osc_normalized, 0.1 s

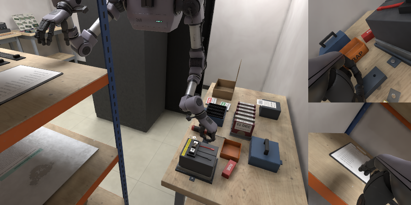R 536 -224 543, 26 -1 -97, 97 5 26, 96, tips 15 -12 123, 26 105 124, 5 106 125, -16 106 122, -40 102 103. L 283 431 16, 0 0 -100, -22 -98 0, 0, tips 15 -36 109, 21 -53 110, 5 -45 63, -12 -43 56, -28 -40 51. Base. Camera 1144 476 755, -79 -33 -52, -39 92 0

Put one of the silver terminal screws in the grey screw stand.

[0.000, 0.000, 0.000, 0.000, 0.000, 0.000, -1.00, 0.000, 0.000, 0.000, 0.000, 0.000, 0.000, 0.000, 0.000, 0.000, 0.000, 0.000, 0.000, 0.000, 0.000, 0.000, 0.000, 0.000, 0.000, 0.000, 0.000, 0.000, 1.00, -0.004, 0.009, 0.001, 0.000, -0.006, 0.001, 0.000, 0.000, 0.000, 0.000, 0.000, 0.000, 0.000, 0.000, 0.000, 0.000, 0.000, 0.000]
